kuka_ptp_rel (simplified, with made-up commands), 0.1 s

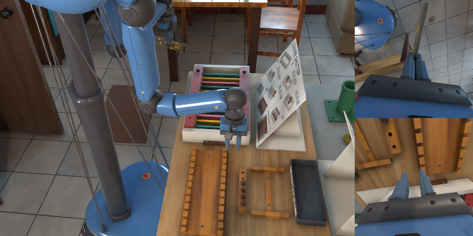R joints 40 -5 116 1 -111 -101, 321 -416 105, 0 1 -100, -88 48 0, 28. L joints 23 -8 126 0 -114 -80, 352 331 145, 6 2 -100, 84 54 6, 7. Torso joints 802. Base. Camera -171 -1277 1118, 24 71 -66, 93 -36 -6

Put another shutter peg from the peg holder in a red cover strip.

R: PTP_REL {A1 3.27, A2 1.99, A3 -2.97, A4 -0.01, A5 0.98, A6 -3.27}
L: GRIP(0.0)
